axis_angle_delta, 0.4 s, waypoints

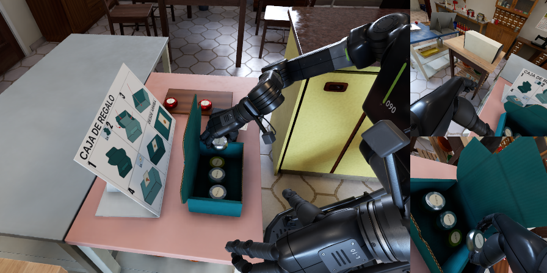R 474 -123 115, 6 -32 -94, 98 19 -1, 48, tips 15 15 124, 24 79 126, 7 79 125, -10 42 56, -22 42 51. L 440 249 336, 33 -65 -68, -76 -61 21, 96, tips 15 12 123, 21 -106 124, 4 -106 125, -13 -107 122, -28 -104 102. Base. Camera 523 416 687, -1 -70 -71, -100 3 -2

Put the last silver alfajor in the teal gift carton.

right position: 0.3 1.1 -1.0; rotation: 0.70 -0.64 0.32 0.3; gripper: 3.4; thumb: 0.0 1.4 -0.2; index: -0.1 -0.7 -0.1; middle: 0.0 -0.8 -0.2; ring: 0.0 0.0 0.0; little: 0.1 -0.1 0.1
left position: 0.0 0.0 0.0; rotation: 0.50 -0.76 -0.42 0.1
base: 0.0 0.0 0.0
